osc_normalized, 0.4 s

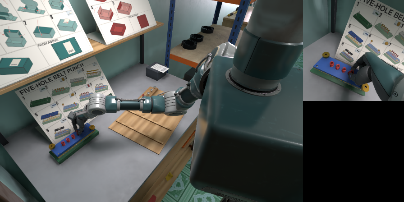R 612 -152 74, 12 26 -96, 93 -36 2, 1, tips 15 34 124, 16 57 126, 7 45 63, -10 43 56, -22 42 51. Base. Camera 141 264 736, 20 -73 -66, -96 -29 3

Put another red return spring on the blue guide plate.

[-0.001, 0.012, -0.013, -0.213, 0.084, 0.001, 1.00, 0.000, 0.000, 0.000, 0.000, 0.000, 0.000, 0.000, 0.000, 0.000, 0.000, 0.000, 0.000, 0.000, 0.000, 0.000, 0.000, 0.000, 0.000]
